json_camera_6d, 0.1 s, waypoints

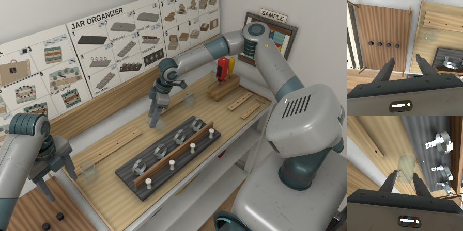R -94 19 1119, -30 74 61, 18 67 -72, 56. L -345 219 796, 0 73 68, 51 -59 63, 77. Base. Camera 887, 0 -73 -68
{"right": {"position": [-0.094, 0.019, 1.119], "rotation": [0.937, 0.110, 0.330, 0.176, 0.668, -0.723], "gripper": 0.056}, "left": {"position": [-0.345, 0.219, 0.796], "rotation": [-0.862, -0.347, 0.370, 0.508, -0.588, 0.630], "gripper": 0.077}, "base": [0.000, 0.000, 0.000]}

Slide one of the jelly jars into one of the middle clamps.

{"right": {"position": [-0.100, 0.037, 1.100], "rotation": [0.988, 0.120, -0.092, -0.149, 0.672, -0.725], "gripper": 0.046}, "left": {"position": [-0.345, 0.218, 0.796], "rotation": [-0.857, -0.346, 0.381, 0.515, -0.585, 0.627], "gripper": 0.077}, "base": [0.000, 0.000, 0.000]}
